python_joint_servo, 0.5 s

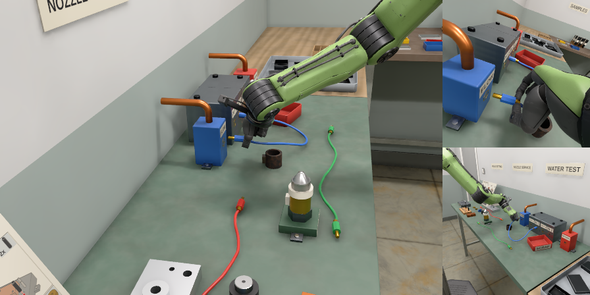R joints -3 40 75 -97 141, 294 -583 916, 10 -30 -95, -80 -60 10, 0, tips 17 36 106, 20 55 108, 7 45 63, -10 43 56. Torso joints 896. Base. Camera 896 228 1417, -48 -75 -45, -83 56 -5
arm.servo_j([-0.052, 0.694, 1.314, -1.685, 2.469])
arm.gripper.move(0.000)
arm.move_thumb(0.017, 0.036, 0.106)
arm.move_index(0.020, 0.055, 0.108)
arm.move_middle(0.007, 0.045, 0.063)
arm.move_ring(-0.010, 0.043, 0.056)
torso.move(0.896)
base.move(0.000, 0.000, 0.000)

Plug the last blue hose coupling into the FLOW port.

arm.servo_j([-0.032, 0.677, 1.249, -1.625, 2.474])
arm.move_thumb(0.019, 0.043, 0.103)
arm.move_index(0.020, 0.048, 0.105)
